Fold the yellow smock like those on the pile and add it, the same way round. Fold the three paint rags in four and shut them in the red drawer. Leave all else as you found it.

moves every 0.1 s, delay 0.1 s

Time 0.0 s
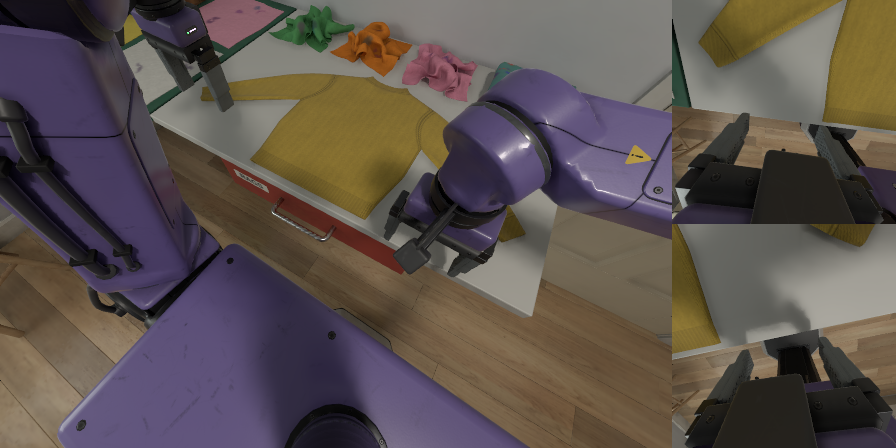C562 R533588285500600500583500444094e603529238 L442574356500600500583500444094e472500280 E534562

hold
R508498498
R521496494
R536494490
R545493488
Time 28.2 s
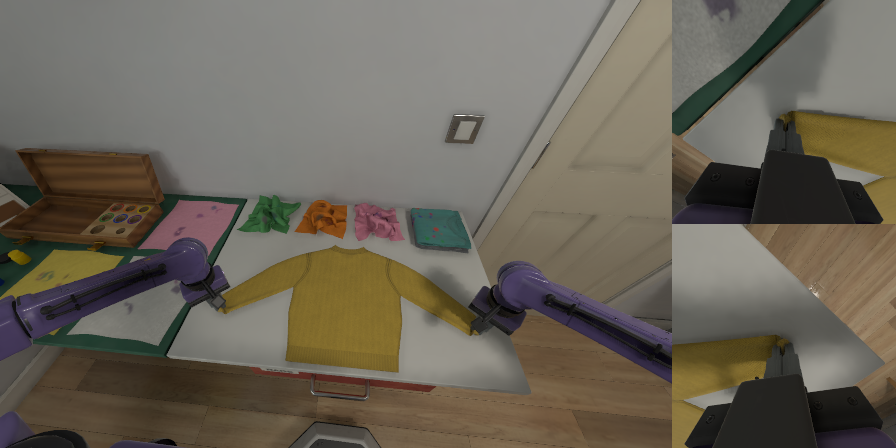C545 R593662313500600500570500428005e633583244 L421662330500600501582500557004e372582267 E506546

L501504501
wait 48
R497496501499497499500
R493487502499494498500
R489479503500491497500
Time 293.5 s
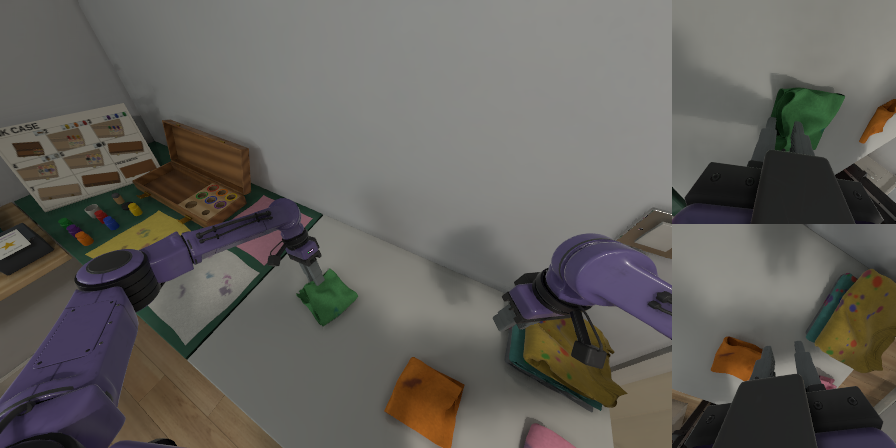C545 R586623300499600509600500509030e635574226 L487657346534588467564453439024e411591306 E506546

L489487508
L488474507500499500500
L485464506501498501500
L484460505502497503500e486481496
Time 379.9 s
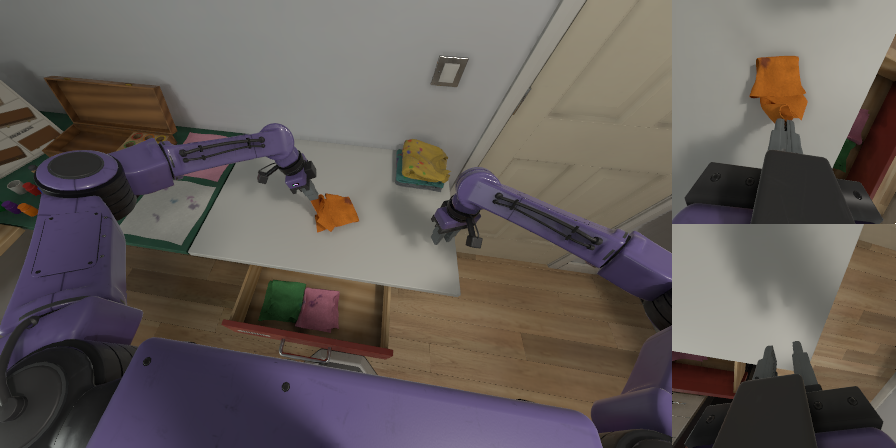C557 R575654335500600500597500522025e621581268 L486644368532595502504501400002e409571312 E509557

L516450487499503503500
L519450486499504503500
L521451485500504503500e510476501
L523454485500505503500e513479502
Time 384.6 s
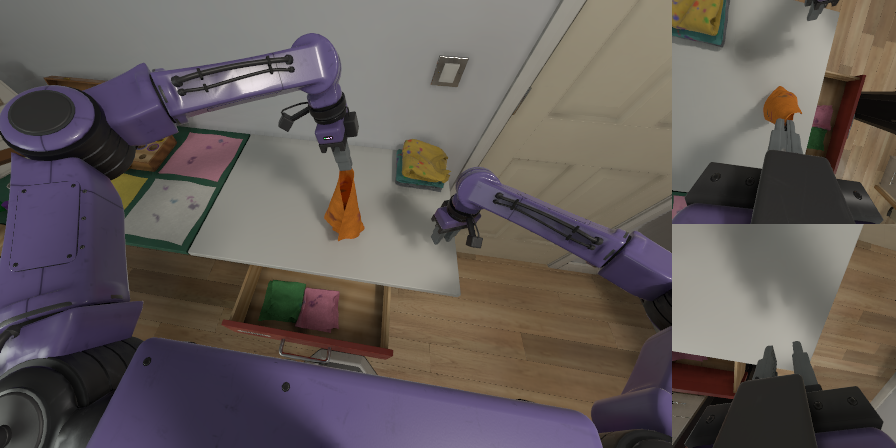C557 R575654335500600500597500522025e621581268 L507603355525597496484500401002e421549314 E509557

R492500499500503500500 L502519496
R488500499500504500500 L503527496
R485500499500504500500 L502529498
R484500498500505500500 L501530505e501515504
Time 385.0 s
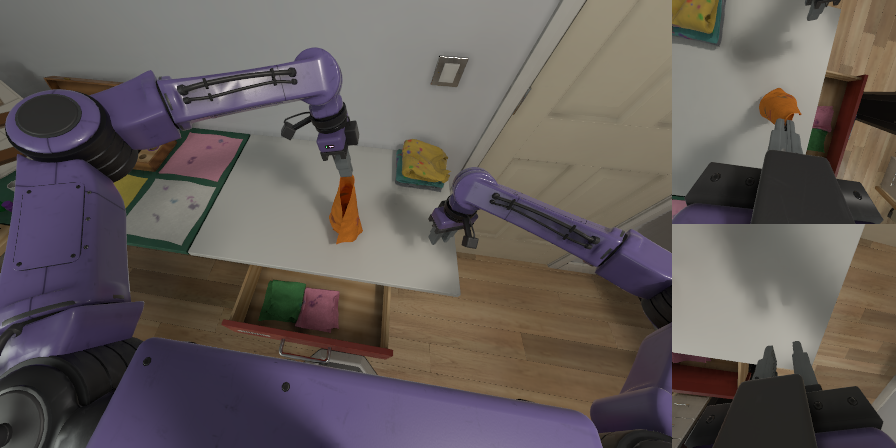C557 R573654335500600500598500519025e621581269 L508608354525597496484500401002e421551314 E509557

R483500498500506500500 L500529512e504520506
R482500498500506500500 L498529522e509520507
R481500498500506500500 L497529529e513519507
R480500497500506500500 L496529532e514519506
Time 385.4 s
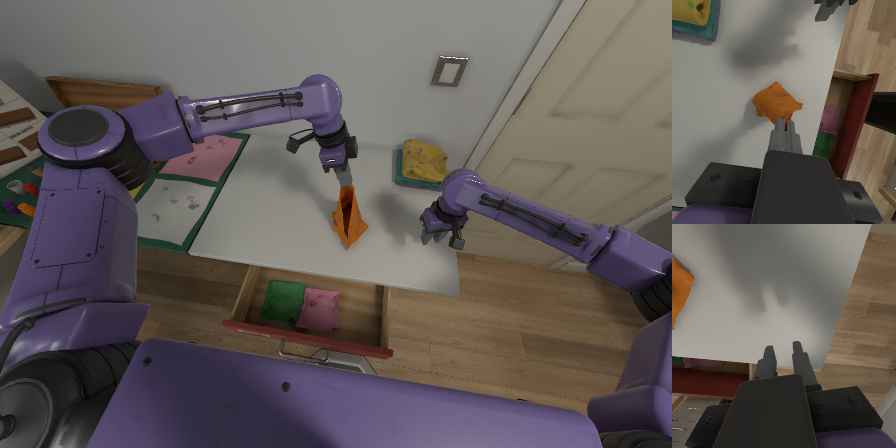C557 R567654335500600500599500512025e619581271 L508619358525597496484500401002e423557316 E509557

R481500497500506500500 L496529531
R481499497500506500500 L495528529
R482499498500506500500 L494527527
R483500498500505500500e493503507 L494525526
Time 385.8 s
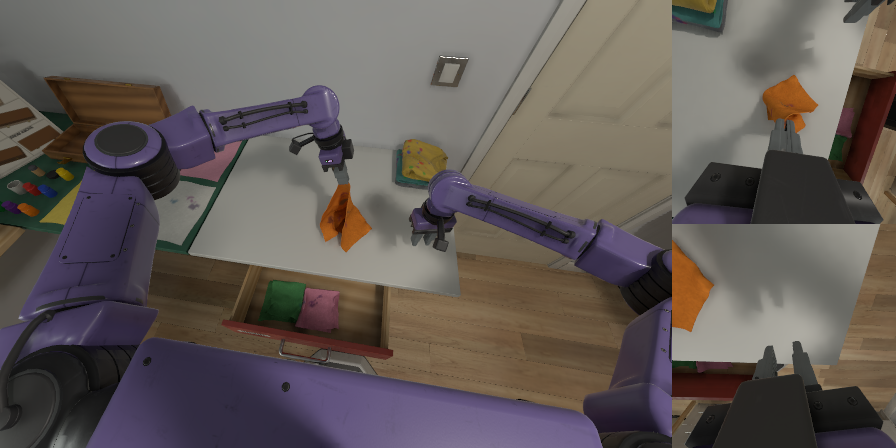C557 R560654334500600500600500505025e616581274 L507630369525597495484499401002e429564318 E509557

R484500498500505500500 L494522525
R486500498500504500500 L495519522
R488499499500504500500 L495516519
R493500499 L496511512
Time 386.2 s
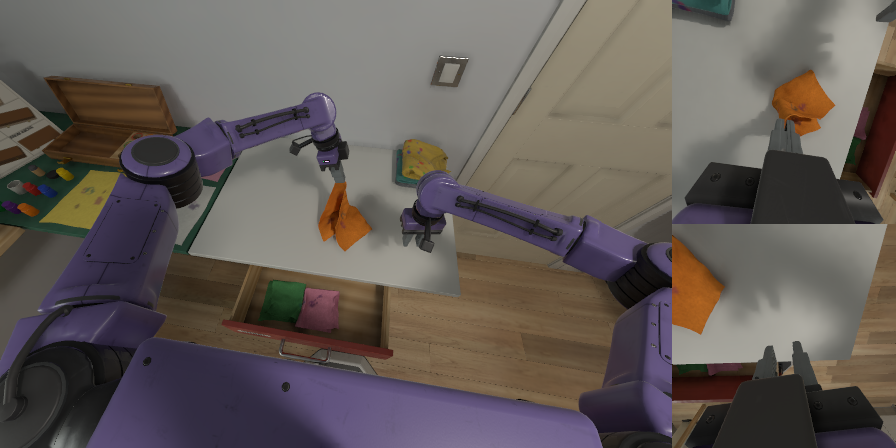C557 R554654333500600500600500498025e613581277 L505639378526597495484499401002e435570319 E509557

hold
R499500499
hold
hold
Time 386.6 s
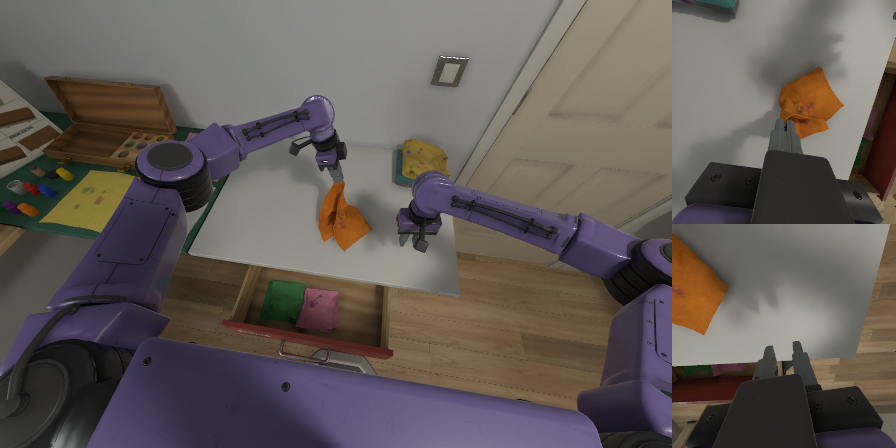C557 R552654333500600500600500496025e613581278 L504642381526597496484500401002e438573319 E509557

hold
hold
hold
R500500499
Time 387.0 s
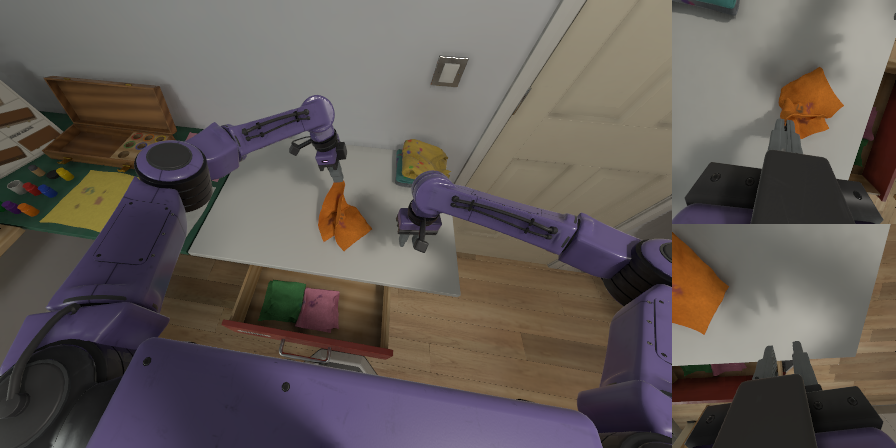C557 R552654333500600500600500496025e613581278 L504641381525597496484500401002e438573319 E509557

hold
hold
hold
R491500501500496500500
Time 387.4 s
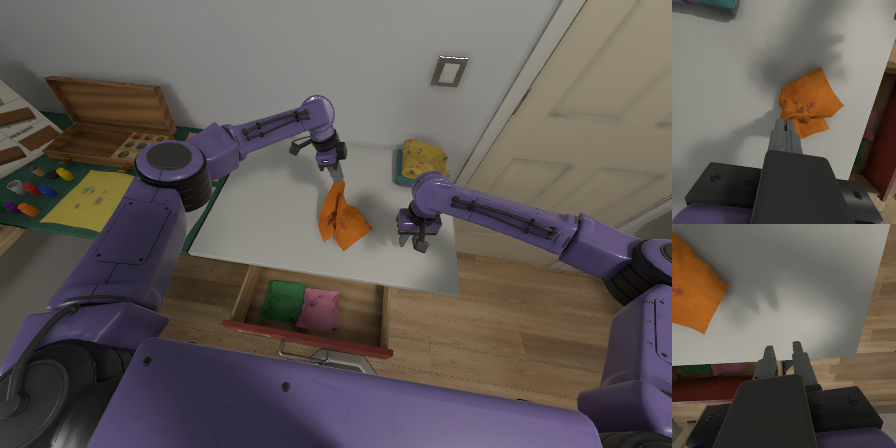C557 R552654333500600500600500496025e613581278 L504641381525597496484500401002e438572319 E509557

R481501502500492500500
R472502504500488500500e483506514
R469503505500486500503e479508516 L500500500
R466505505500484500500e477509516
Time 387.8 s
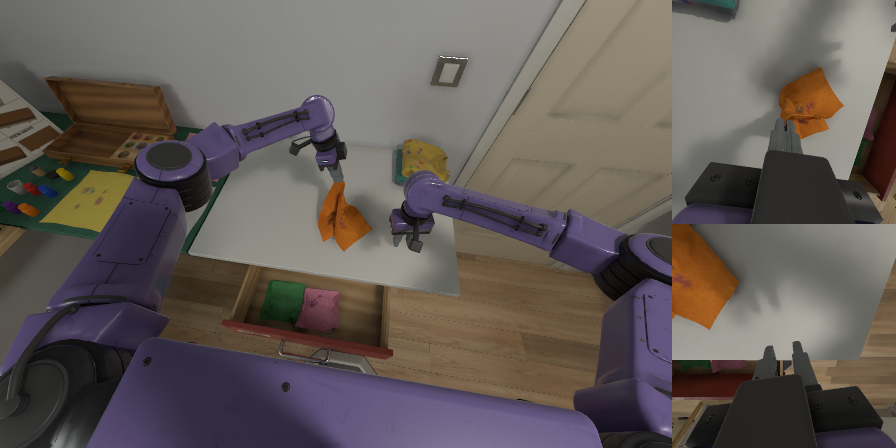C557 R546655334500600500600500504025e609582281 L504641381525597496484500401002e438573319 E509557

R464507506500483500500e474507517
R462509506500482500500e471508517
R461510506500481500500e469510516
R461511507501481500500e468512514
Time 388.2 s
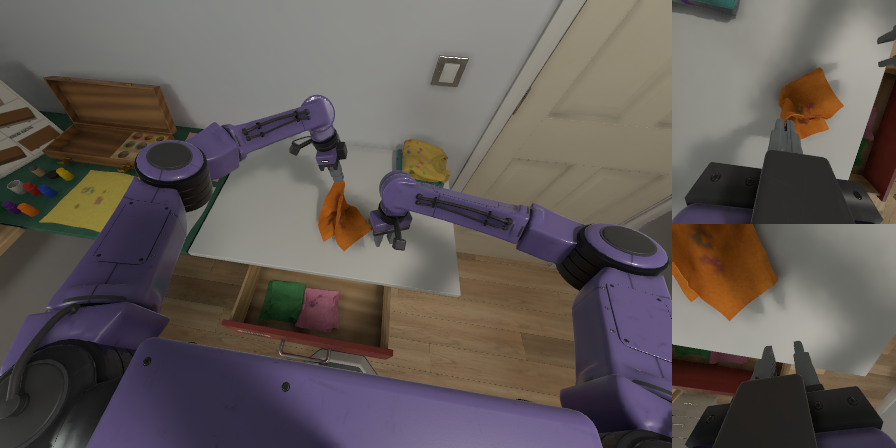C557 R533657336501600499597500525028e599585288 L504641381525597496484500401002e438572319 E509557

R461513508501481500503e465513513
R460516508501482500500e463513511
R460518509501483500500e460513510
R465521508501484499500e463514506
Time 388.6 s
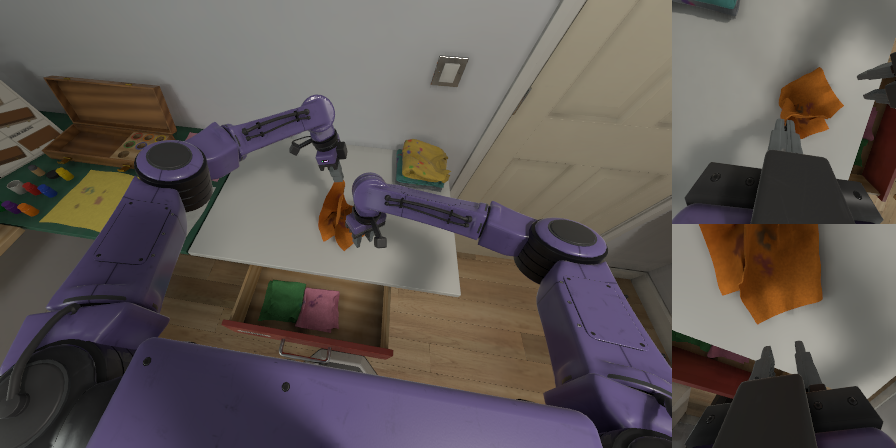C557 R519662339501600500588499548031e586589293 L504641381525597496484500401002e438572319 E509557

R472523508502486499500
R482526506502490499500
R489528505
R496529503
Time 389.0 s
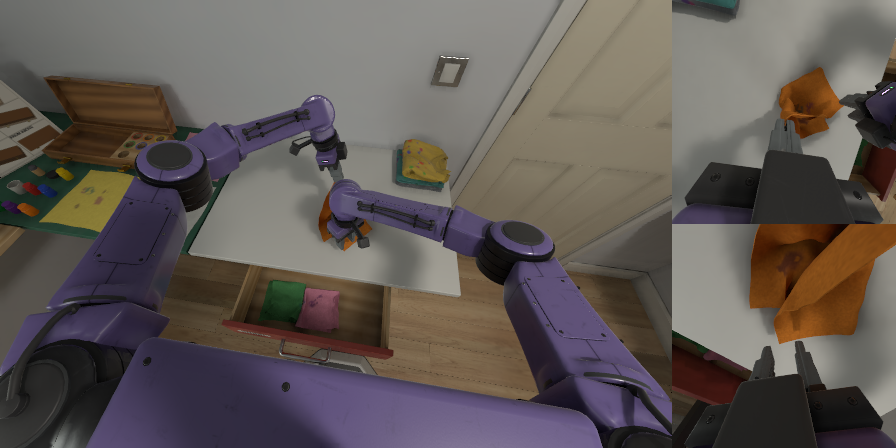C557 R508670342502600501578498563031e574594295 L504641381526597496484500401002e438572319 E509557

R499526501e491514496
R501517500e497511496
R500507500500500500497
R501504500
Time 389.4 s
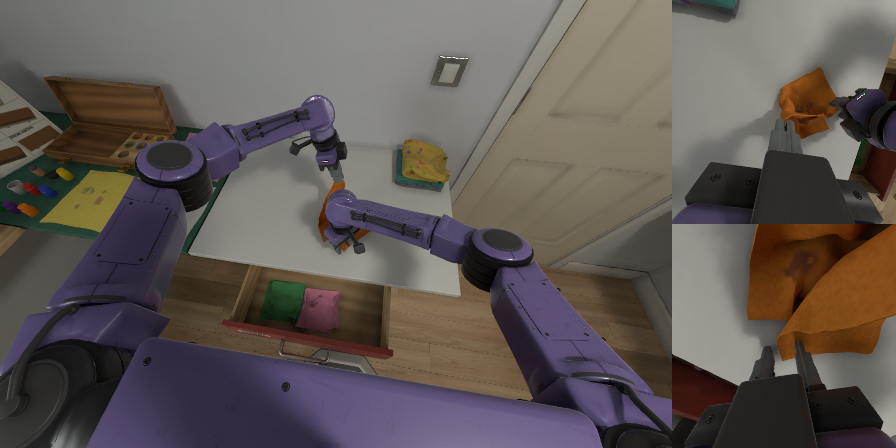C557 R506679343502600502577497564031e569599294 L504641381525597496484500401002e438573320 E509557

R502504501499500500494
R503504502
R504504502500500501493
R504504502
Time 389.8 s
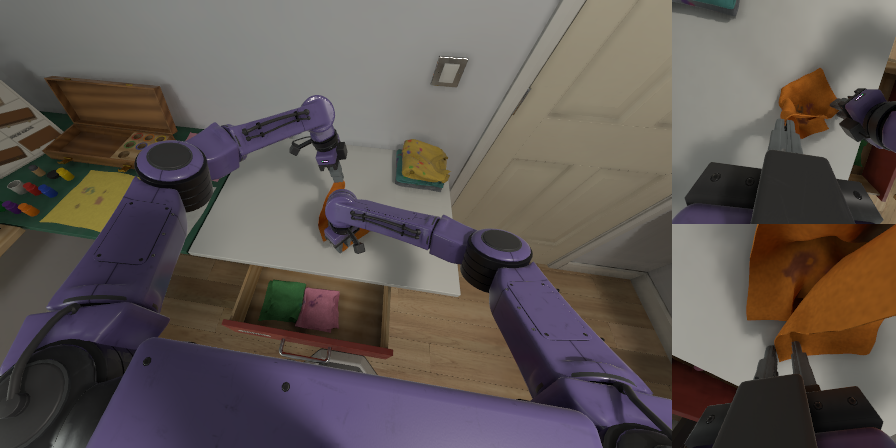C557 R507679343503600502577497564023e569599294 L504641381526597496484500401002e438573320 E509557

R504504502500500500491
R504504502499500500491
R504505502499500500497
R504505502
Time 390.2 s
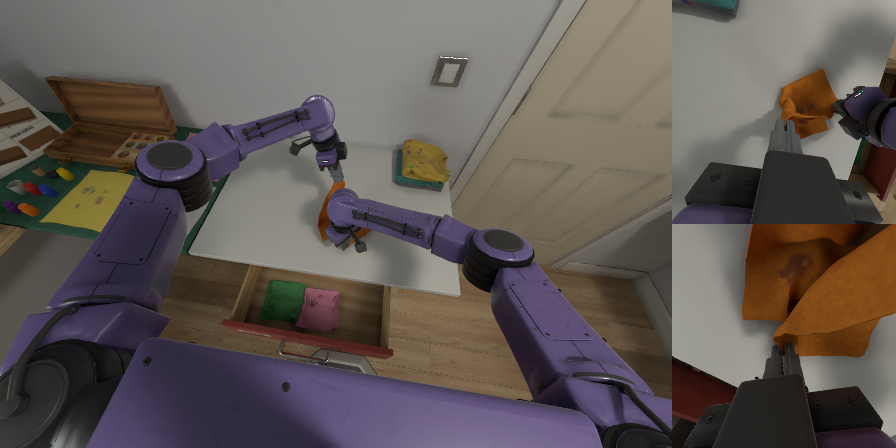C557 R507679344502600502577497564006e570599294 L504641381526597496484500401002e438573320 E509557

R504505502
R504505502
hold
hold
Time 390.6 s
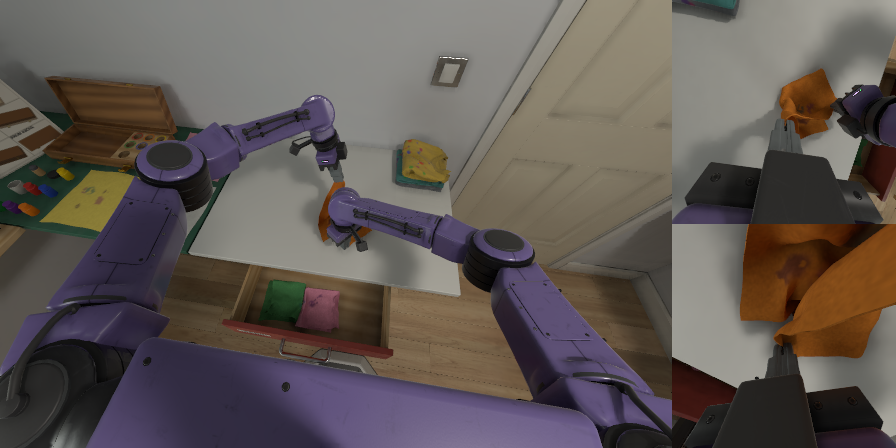C557 R508679344502600502576497564002e570599295 L504641381526597496484500401002e438573320 E509557

hold
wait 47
R504493501499499500500 L497495496499501498500
R506481501499498501500 L493490491499501495500
R508468501499497501500e517486503 L489484487499500493500
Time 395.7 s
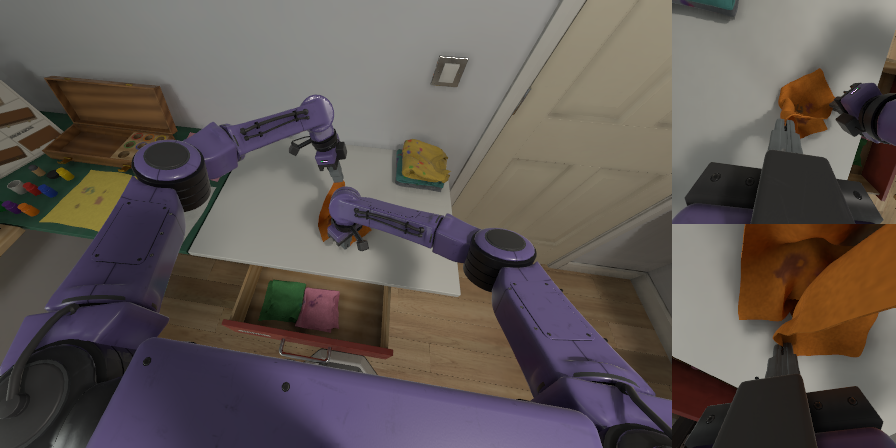C557 R509677344502600501576498565002e570598294 L504640380527596495483500401002e437572319 E509557

R509462498499496501500e520485502 L488481483499500493500
R514460496499494501500e523484501 L489477480499500493500
R519459496499491501500e527481499 L490476477498500492500
R527459495499490500500e531479497 L492475476498500492500e465494489
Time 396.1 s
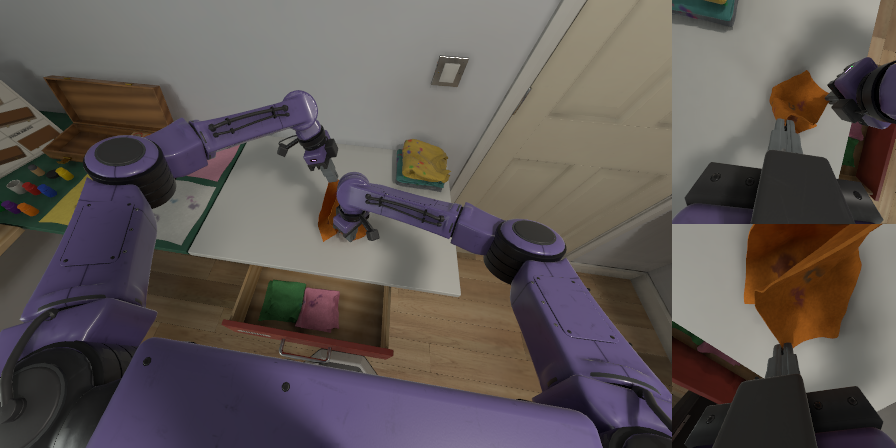C557 R513664344500600501572500569002e578593295 L500633374535593495483501401002e424569318 E509557

R532458494499489500500e534479494 L494474474498500493500e467495488
R534456493499489500500e535477492 L495473472498501493500
R534454492499488500500e533479490 L496471470498501493500
R534454490499487499500 L495472469498500494500
